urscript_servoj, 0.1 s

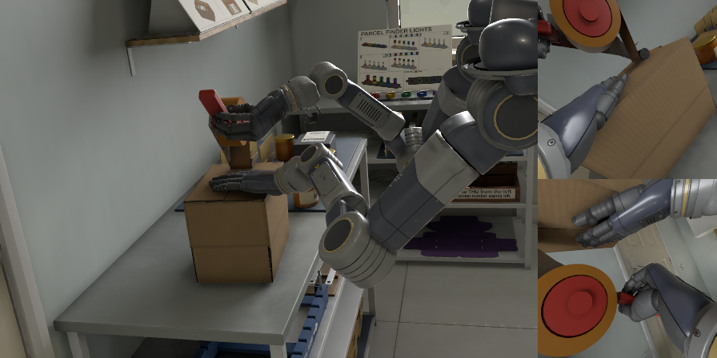R joints 30 41 -46 107 30 -57 -119, 617 -100 345, 99 -1 13, 9 78 -62, 17, tips 13 27 125, 20 57 124, 4 61 125, -13 63 122, -28 63 110. L joints 8 49 -76 82 -5 -54 62, 577 -107 135, 42 -18 -89, -83 32 -46, 30, tips 56 -104 75, 27 -144 96, 4 -154 101, -18 -147 95, -40 -123 85. Torso joints 565. Base. Camera 168 1149 668, 26 -91 -33, -96 -24 -11
servoj([0.5197, 0.7215, -0.8089, 1.8734, 0.5223, -0.9995, -2.0763]) # right
rq_move(210) # right
set_thumb([0.013, 0.027, 0.125]) # right
set_index([0.020, 0.057, 0.124]) # right
set_middle([0.004, 0.061, 0.125]) # right
set_ring([-0.013, 0.063, 0.122]) # right
set_little([-0.028, 0.063, 0.110]) # right
servoj([0.1382, 0.8594, -1.3274, 1.4379, -0.0820, -0.9408, 1.0787]) # left
rq_move(174) # left
set_thumb([0.056, -0.104, 0.075]) # left
set_index([0.027, -0.144, 0.096]) # left
set_middle([0.004, -0.154, 0.101]) # left
set_ring([-0.018, -0.147, 0.095]) # left
set_little([-0.040, -0.123, 0.085]) # left
set_torso([0.565])
set_base([0.000, 0.000, 0.0000])

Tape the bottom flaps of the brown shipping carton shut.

servoj([0.4744, 0.7105, -0.8156, 1.8607, 0.4710, -0.9838, -2.0270]) # right
rq_move(251) # right
set_thumb([0.030, 0.073, 0.101]) # right
set_index([0.020, 0.048, 0.121]) # right
set_middle([0.004, 0.056, 0.124]) # right
set_ring([-0.012, 0.056, 0.120]) # right
set_little([-0.034, 0.059, 0.109]) # right
servoj([0.1348, 0.8561, -1.3341, 1.4155, -0.0806, -0.9377, 1.0756]) # left
rq_move(176) # left
set_thumb([0.056, -0.103, 0.076]) # left
set_index([0.027, -0.141, 0.099]) # left
set_middle([0.004, -0.153, 0.103]) # left
set_little([-0.040, -0.122, 0.086]) # left
